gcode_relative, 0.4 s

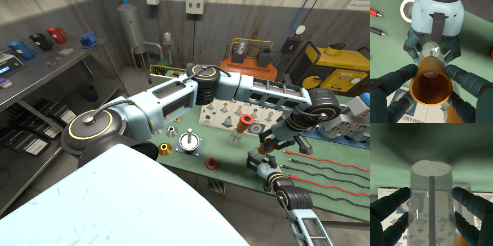R 510 -20 56, 58 60 -55, -72 69 -1, 48, tips 19 -32 131, 19 32 131, -19 32 131, -19 -32 131. L 511 -17 187, 1 0 -100, -80 60 0, 32, tips 18 24 131, 19 -24 131, -19 -25 131, -19 24 131. Base. Camera 104 53 637, 41 43 -80, 73 -69 0

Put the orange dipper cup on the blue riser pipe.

T1 G91 G1 X0.0 Y0.0 Z0.0 A0.0 B0.0 C0.0 S33.3
T2 G91 G1 X-0.5 Y0.0 Z-0.1 A0.0 B0.0 C-1.4 S16.8
T2 M100 (thumb) 0.4 5.3 1.4
T2 M100 (index) -1.0 -10.0 4.0
T2 M100 (middle) -1.0 -10.0 3.9
T2 M100 (ring) -1.0 9.9 3.9
